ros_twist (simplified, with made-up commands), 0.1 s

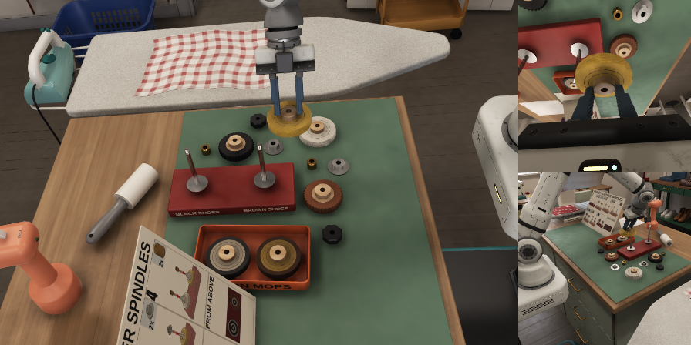R 578 0 222, -1 49 -87, -100 -1 1, 33. Base. Camera 542 739 903, 10 -64 -76, -99 -3 -10

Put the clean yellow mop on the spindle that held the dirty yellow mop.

twist: {linear: {x: 0.170, y: 0.106, z: -0.006}, angular: {x: 0.00, y: 0.00, z: 0.00}}
gripper: {position: 0.000}
cmd_vel: {linear: {x: 0.000, y: 0.000}, angular: {z: 0.00}}
